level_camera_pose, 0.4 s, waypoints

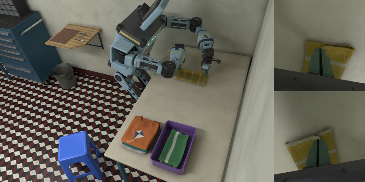R 197 1289 1515, 0 100 0, 48 0 88, 2. L 397 1288 1411, 0 100 0, -48 0 -88, 3. Base. Camera 2118, -10 70 70, 99 13 0
R549822629500600500548500588002 L599822603500600500452500412003 B500500500

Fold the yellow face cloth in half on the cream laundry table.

R550824630500600500548500588000 L600823604500600500452499412000
